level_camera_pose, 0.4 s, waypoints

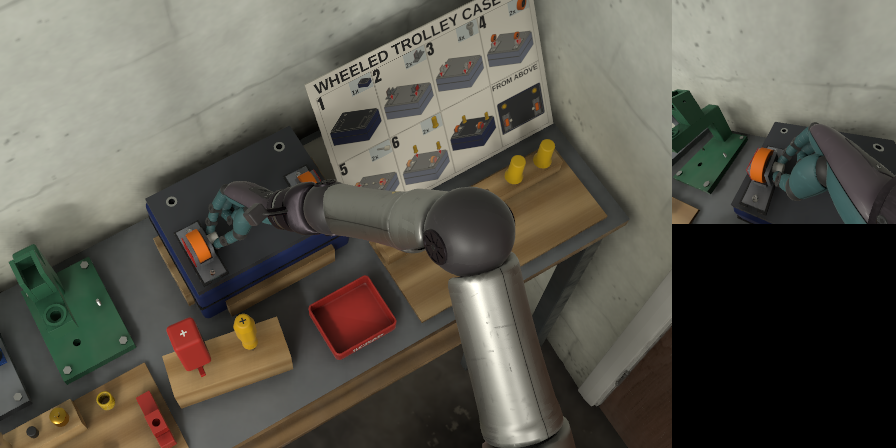R -205 1415 638, -56 77 -32, -50 0 87, 3, tips 14 34 124, 16 58 125, 6 45 63, -10 43 56, -22 42 51. Base. Camera 2330, -1 91 42, 100 1 0
R449854409444577468450500587003t500500500i500500500m500500500r500500500l500500500 B500500500

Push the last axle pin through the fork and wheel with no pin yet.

R449854410444577468450500587013t500491500i500509501m500500502r500499502l500499501 B500500499
